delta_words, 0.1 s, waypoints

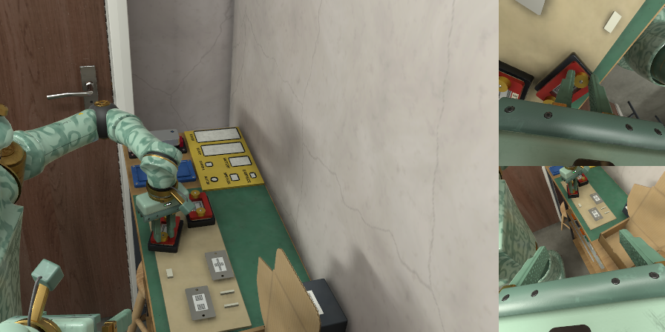R -191 628 512, 15 59 79, 98 -17 -6, 110. L -148 912 1001, -1 100 0, -84 0 -55, 23. Base. Camera 970, 3 58 82, 100 -6 0

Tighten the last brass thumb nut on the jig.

R right 0 L right 1 down 1 away 1 cw 1 close 2 B500500500
